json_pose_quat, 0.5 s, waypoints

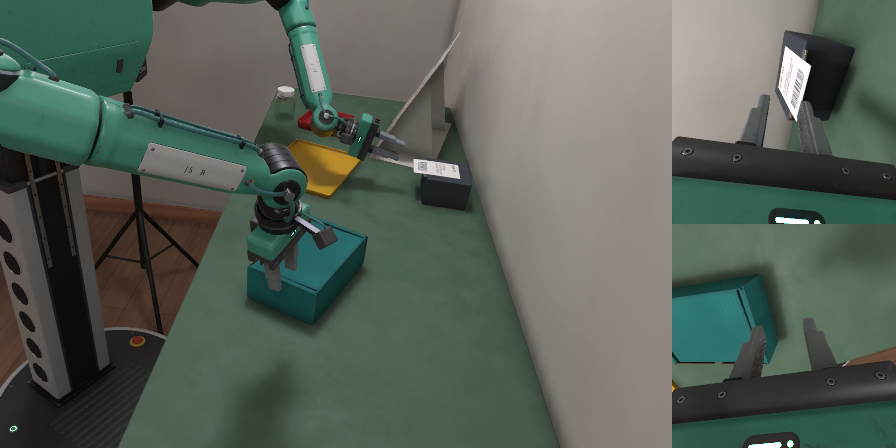R 624 -20 161, -3 21 -98, 8 -97 -21, 40. L 510 636 122, 88 42 -24, -22 -10 -97, 30. Base. Camera 1031 -611 731, -40 74 -54, 84 53 11
{"right": {"position": [0.624, -0.020, 0.161], "rotation": [0.107, -0.993, -0.043, 0.012], "gripper": 0.040}, "left": {"position": [0.510, 0.636, 0.122], "rotation": [0.523, -0.665, 0.420, -0.328], "gripper": 0.030}, "base": [0.000, 0.000, 0.000]}

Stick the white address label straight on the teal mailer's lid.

{"right": {"rotation": [0.106, -0.993, -0.049, 0.011]}, "left": {"position": [0.511, 0.643, 0.108], "rotation": [0.529, -0.663, 0.416, -0.329]}}
